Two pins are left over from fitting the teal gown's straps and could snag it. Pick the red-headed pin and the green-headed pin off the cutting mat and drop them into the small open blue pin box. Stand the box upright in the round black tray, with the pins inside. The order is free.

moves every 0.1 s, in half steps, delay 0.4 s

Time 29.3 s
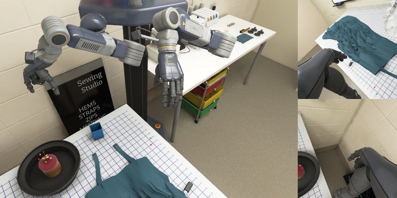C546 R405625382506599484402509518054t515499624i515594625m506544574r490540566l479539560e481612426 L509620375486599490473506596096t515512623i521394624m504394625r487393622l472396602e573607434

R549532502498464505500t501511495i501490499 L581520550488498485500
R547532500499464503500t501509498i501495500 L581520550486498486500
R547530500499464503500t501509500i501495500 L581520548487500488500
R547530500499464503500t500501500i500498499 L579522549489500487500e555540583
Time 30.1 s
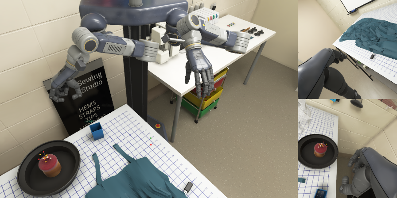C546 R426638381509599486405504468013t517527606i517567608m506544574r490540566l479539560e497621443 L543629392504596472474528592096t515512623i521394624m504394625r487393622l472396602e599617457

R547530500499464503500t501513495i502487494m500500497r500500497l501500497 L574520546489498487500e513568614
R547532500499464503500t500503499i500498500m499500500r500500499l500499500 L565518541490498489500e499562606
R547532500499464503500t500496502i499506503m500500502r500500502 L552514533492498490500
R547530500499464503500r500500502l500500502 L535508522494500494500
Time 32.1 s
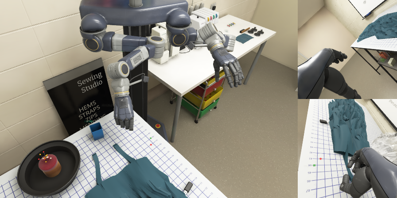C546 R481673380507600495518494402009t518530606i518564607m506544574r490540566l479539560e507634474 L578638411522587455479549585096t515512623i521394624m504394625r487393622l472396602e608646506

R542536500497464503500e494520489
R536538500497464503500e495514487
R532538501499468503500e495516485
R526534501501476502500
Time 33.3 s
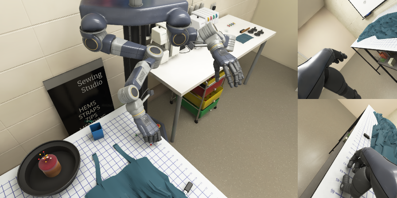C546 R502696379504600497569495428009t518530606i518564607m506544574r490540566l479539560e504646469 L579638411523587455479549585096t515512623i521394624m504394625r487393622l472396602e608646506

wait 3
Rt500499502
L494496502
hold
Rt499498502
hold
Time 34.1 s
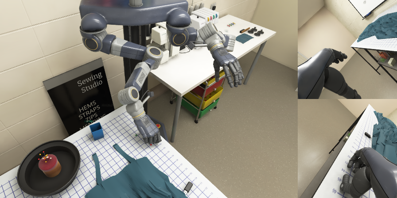C546 R502697379504600497569495428009t518530606i518564607m506544574r490540566l479539560e504648469 L579638411522587455479549585096t515512623i521394624m504394625r487393622l472396602e608646506

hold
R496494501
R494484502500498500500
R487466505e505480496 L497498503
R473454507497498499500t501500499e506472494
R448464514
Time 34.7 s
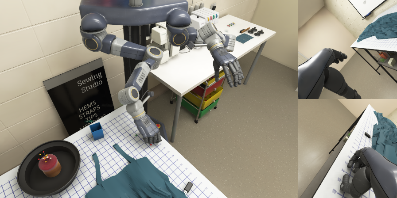C546 R502697379504600497569495428009t517530607i518564607m506544574r490540566l479539560e504648469 L578638411522587455479549585096t515512623i521394624m504394625r487393622l472396602e608646506

R426482520500498500500t501501499
R432498518t500501499
R451510511
R473522507
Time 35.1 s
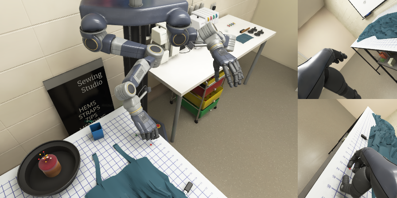C546 R498690380504600496570494429010t517528607i518564607m506544574r490540566l479539560e504644468 L578638411522587455479549585096t515512623i521394624m504394625r487393622l472396602e608646506

R489530504e497508499
R497530503
R498524501
R498518501
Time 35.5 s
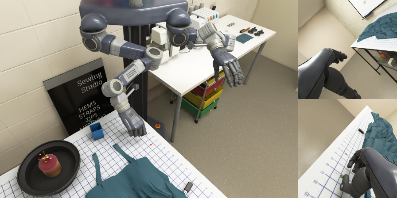C546 R486691383504600496571494430009t518529606i518564607m506544574r490540566l479539560e503646465 L578637411523587455479549585096t515512623i521394624m504394625r487393622l472396602e608646506

R498512501
hold
R497504503
Rt500499501
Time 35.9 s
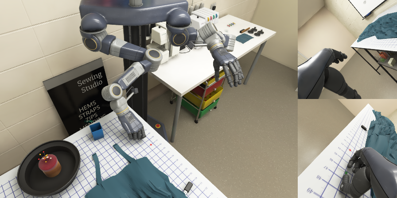C546 R485697383504600496571495430009t518530606i518564607m506544574r490540566l479539560e503648465 L578638411523587455479549585096t515512623i521394624m504394625r487393622l472396602e608646506

hold
Rt500503502i500496501
Rt500504501
R498504501i500495500
Ri501495500
Rt500502501i501495500
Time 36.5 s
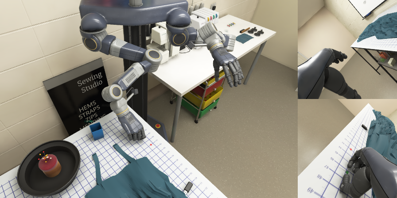C546 R485697383504600496571494430009t518530605i518564607m506544574r490540566l479539560e502649465 L578638411523587455479549585096t515512623i521394624m504394625r487393622l472396602e608646506

Rt500502501i501495500
Rt500502501i500495500
Rt500502500i500495500
Rt500499500i500499500
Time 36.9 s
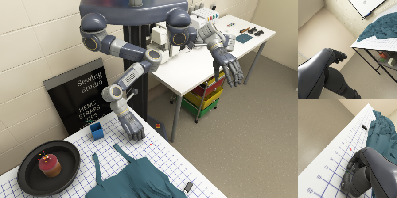C546 R485697383504600496571494430002t518534606i518559608m506544574r490540566l479539560e502649465 L578638411523587455479549585096t515512623i521394624m504394625r487393622l472396602e608646506

Rt501501498i501498498m500500499r500500499l500500499
Rt501504498i501497498m500500497r500500497l501500497
hold
Ri500496498m500500497r500500497l501501497
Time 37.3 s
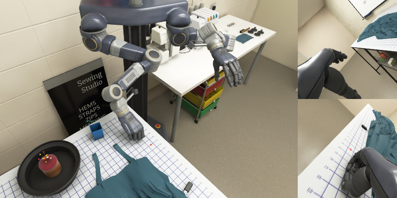C546 R485697383504600496571494430000t517535606i519554608m506544574r490540566l479539560e502649465 L578637411523587455479549585096t515512623i521394624m504394625r487393622l472396602e608646506

Rt500504499m500500497r500500497
Rm500500497r500500497l500500498
R497502503m500500497r500500497l500500498
R497496503
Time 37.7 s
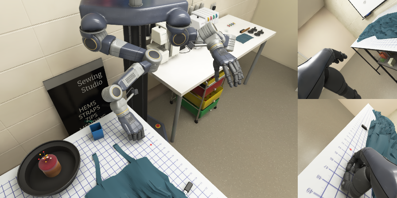C546 R485697383504600496571494430000t518535605i519554607m506544572r490540564l479539557e502649465 L578638411522587455479549585096t515512623i521394624m504394625r487393622l472396602e608646506

R497486503m500500497r500501497l500501498
R494478502497502499500
R490474501497506499500i501496498m500500497l500501498
R482466502495514498500t501505497m500501498r500501499
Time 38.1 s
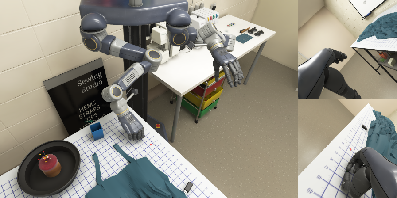C546 R485697383504600496571494430000t517535606i519554607m507544568r490540560l479540554e502649465 L578638411523587455479549585096t515512623i521394624m504394625r487393622l472396602e608646506

R473458503494520494500e507478508
R465448502491526493500e507474508
R458444502489532493500m500501499r499501499l500501499e507474513
R454446501488534491500e507480514
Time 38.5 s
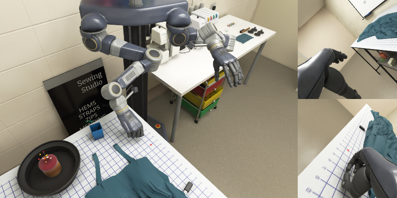C546 R484694383504600495569494428000t517535606i519553607m507544565r490541557l478541552e503647465 L578638411522587455479549585096t515512623i521394624m504394625r487393622l472396602e608646506

R452454502488534491500e504482511
R448464502489534493500e504486511
R441472502489534493500e503492508
R437482501488532491500
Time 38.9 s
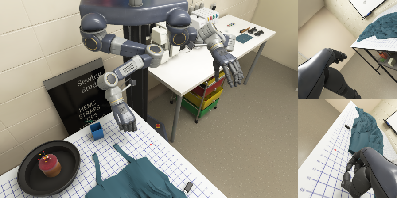C546 R478683383507599487554485417000t518535606i519553607m507545563r490542557l478542551e504642468 L578638411523587455479549585096t515512623i521394624m504394625r487393622l472396602e608646506

R432492501488532491500
R429500502489534493500e499510496
R429504502489534493500e497508492
R428504500489532493500e498514488
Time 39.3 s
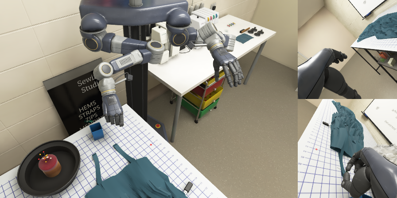C546 R466674382508597477529475408000t518535606i519553607m507546563r490542556l478542551e505639470 L578638411522587455479549585096t515512623i521394624m504394625r487393622l472396602e608646506

R432504501489532493500e493514487
R443504501489526493500e497510491
R456506501492520496500
R473510501497512497500
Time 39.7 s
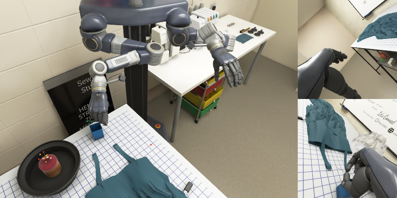C546 R451674382507594466504466406000t518535606i519553607m507546563r490542556l478542551e505641468 L578638411522587455479549585096t515512623i521394624m504394625r487393622l472396602e608646506

R486512503499506498500
R494508502
hold
R498500501
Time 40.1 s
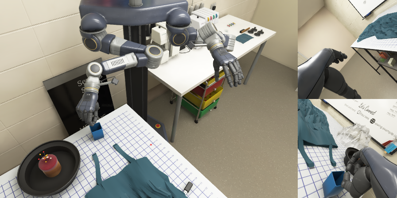C546 R439675382504591459483460410000t518535606i519553607m507546563r490542556l478542551e504644465 L578637411523587455479549585096t515512623i521394624m504394625r487393622l472396602e608646506

hold
hold
hold
R497498503
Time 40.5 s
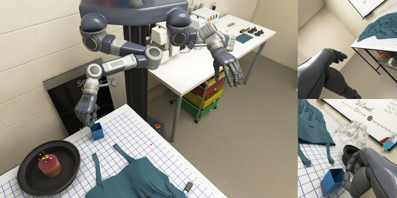C546 R438676382503591458481460411000t518535606i519553607m507546563r490542556l478542551e503645465 L578638411522587455479549585096t515512623i521394624m504394625r487393622l472396602e608646506

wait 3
Rt500503499i500498500
Rt499500500i500499500
Rt500498500i500502500
Rt500496500i500503499
Rt500495500i499507500m500500501r500500501l500500501
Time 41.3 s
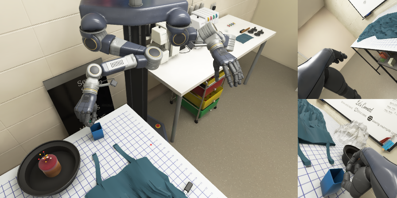C546 R437676382503591458481460411000t518535606i519553607m507546563r490542556l478542551e503645465 L578638411523587455479549585096t515512623i521394624m504394625r487393622l472396602e608646506

Rt500495501i499509500m500499505r500500503l500498503
Rt500497500i499507500m500498507r500499503l501498505
Rt500499500m500498508r500498507l501499503
Rm500500506l501498503
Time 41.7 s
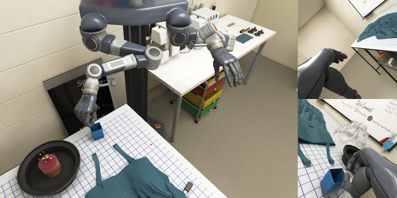C546 R437676382503591458481460411003t517533606i519556607m507546563r490542556l478542551e503645465 L578638411523587455479549585096t515512623i521394624m504394625r487393622l472396602e608646506

Rm500500504r500500504l501498503
Rr500500502l501499504
Rr500500502l500500502
R503496501
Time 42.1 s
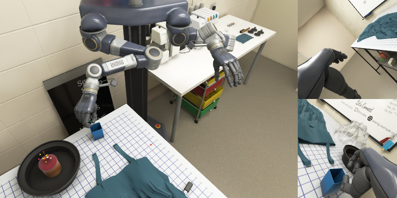C546 R437676382503591458481460411009t517529606i518564607m507543571r490540562l478540555e503645465 L578638411523587455479549585096t515512623i521394624m504394625r487393622l472396602e608646506

R510490499503498501500l500500501
R528484496505494502500
R550482493507492502500
R572490487511490502500e514448540
R590504483514488504500e512448545
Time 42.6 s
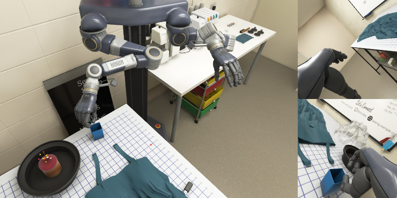C546 R438676382503591458481460411009t517529606i518564607m507543574r490540566l478539559e503645465 L578638411523587455479549585096t515512623i521394624m504394625r487393622l472396602e608646506

R598514482515488505500e507452544
R600516482515488505500
R600516482516488503500
R598518482516488503500e503492514
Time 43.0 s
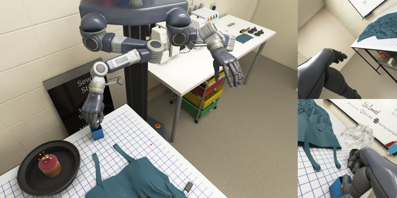C546 R449673380504593464487465407009t517529606i518564607m507543574r490540566l478539560e506636471 L578638411523587455479549585096t515512623i521394624m504394625r487393622l472396602e608646506

R598520482515486505500e502506506
R596524483515486505500e502502495
R588534486514488504500e501500485
R574550487514488504500
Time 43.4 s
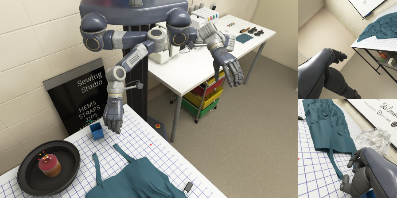C546 R471677376504597476497476403009t517529606i518564607m507543574r490540566l478539560e507627478 L578638411522587455479549585096t515512623i521394624m504394625r487393622l472396602e608646506

R555552489511490502500
R534546494509494501500
R515540499
R505532502
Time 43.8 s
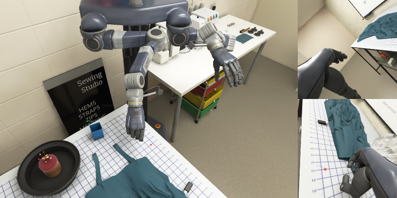C546 R493683372502599488507488401009t517529606i518564607m507543574r490540566l478539560e507627478 L578638411523587455479549585096t515512623i521394624m504394625r487393622l472396602e608646506

R499524503
R496518501
R496512501
hold
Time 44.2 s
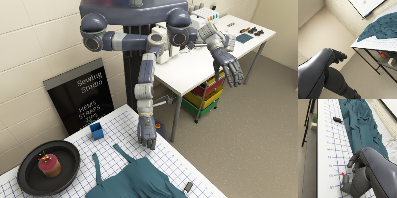C546 R502694370500600495512495401009t517529606i518564607m507543574r490540566l478539560e507632474 L578638411522587455479549585096t515512623i521394624m504394625r487393622l472396602e608646506

hold
hold
Rt500504502i500496501
hold
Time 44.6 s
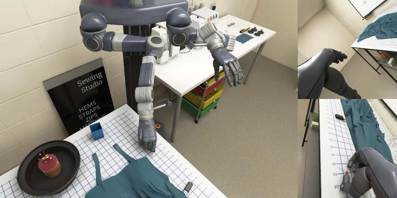C546 R502697370501600494512494401009t517530605i518564607m507543574r490540566l478539560e507635474 L578637412523587455479549585096t515512623i521394624m504394625r487393622l472396602e608646506

Ri500495500
Ri501495500
Rt501502501i501495500
Ri501495500
Rt500502500i500495500
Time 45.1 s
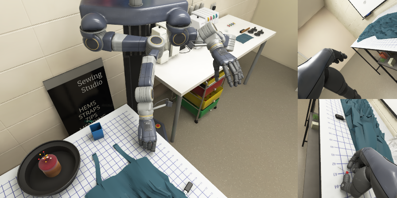C546 R502697370501600494512494401005t517532606i518561608m507543574r490540566l478539560e506635474 L578637412522587455479549585096t515512623i521394624m504394625r487393622l472396602e608646506

Rt500503501i500496500
Rt500499500i499500500
Rt501501499i501498499m500500499r500500499l501501499
Rt501503498i501496498m500500497r500500497l501500497
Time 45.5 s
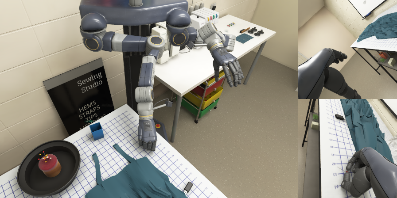C546 R502697370501600494512494401000t517535606i519555608m507543574r490540566l478539560e506635474 L578637411522587455479549585096t515512623i521394624m504394625r487393622l472396602e608646506

Rl501500497
Rt500504499m500500497r500500497l501500497
Rm500500497r500500497l501501497
hold
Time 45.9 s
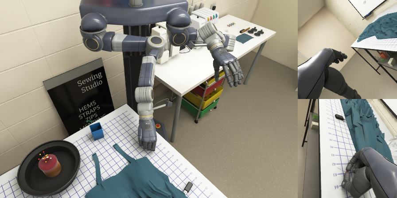C546 R502697370501600494512494401000t517535605i519554607m507543574r490540566l479539559e506635474 L578638411523587455479549585096t515512623i521394624m504394625r487393622l472396602e608646506

Rm500500497r500500497l500500498
Rm500500497l500500498
R497502503m500500497r500501497l500500498e501492496
R497494503
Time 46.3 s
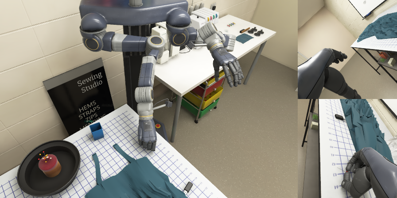C546 R502697370501600494512494401000t518535605i519554607m507543569r490540562l479539555e506635474 L578637411523587455479549585096t515512623i521394624m504394625r487393622l472396602e608646506

R495484504m500501498r500501498l500501499
R491474503
R479464505496502499500t501505498i501495498m500501498r500501499l500501499 L497498503
R463454509491506499500l500501499
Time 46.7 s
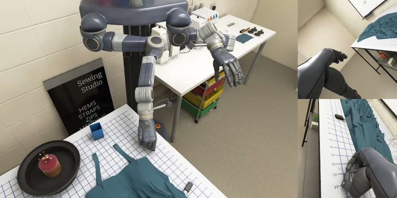C546 R502697370501600494512494401000t517535606i519554607m507544566r490540559l479540553e507634474 L578638411523587455479549585096t515512623i521394624m504394625r487393622l472396602e608646506

R449442512489508498500r499501499
R437432514488510496500i500495497r499501499e502472518
R425434516485512495500e502474516
R415444517485514495500e500484513
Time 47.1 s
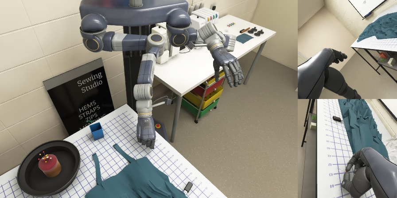C546 R500693370501600493512493401000t517535606i519553608m507545564r490541557l478541552e507632475 L578638411522587455479549585096t515512623i521394624m504394625r487393622l472396602e608646506

R407460518485514495500e501504504
R401480520486512496500e498522494
R397492520484512497500e499534485
R397502520484512497500e498544477
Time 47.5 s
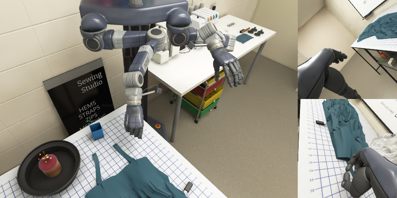C546 R487679373503599483504483401000t518535606i519553608m507545563r490542556l478542551e507627479 L578637411523587455479549585096t515512623i521394624m504394625r487393622l472396602e608645506

R399506521486512496500
R401506520488512496500
R409506517488510496500
R427506515490508495500
